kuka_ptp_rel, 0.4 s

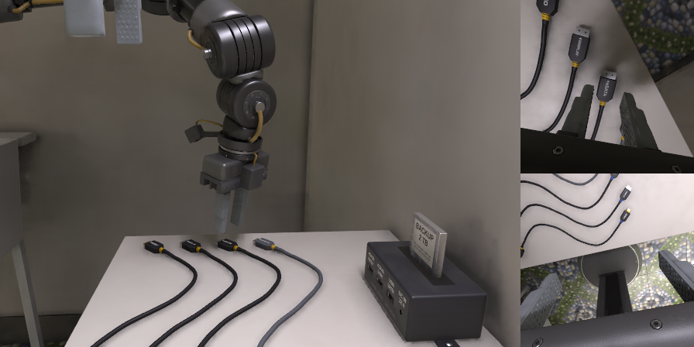R joints 141 10 -117 107 -58 43 -172, 450 -82 335, 0 0 -100, 0 -100 0, 110. L joints 103 18 -127 88 -67 17 113, 539 238 50, -13 12 -98, 70 72 0, 31. Torso joints 698. Camera 531 -411 310, 9 96 -26, 100 -9 1

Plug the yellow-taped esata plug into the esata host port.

R: PTP_REL {A1 -0.02, A2 -0.06, A3 -0.04, A4 -0.12, A5 -0.01, A6 0.04, A7 -0.07}
L: PTP_REL {A1 -0.44, A2 -0.08, A3 -0.09, A4 -0.25, A5 0.22, A6 -0.26, A7 -0.06}
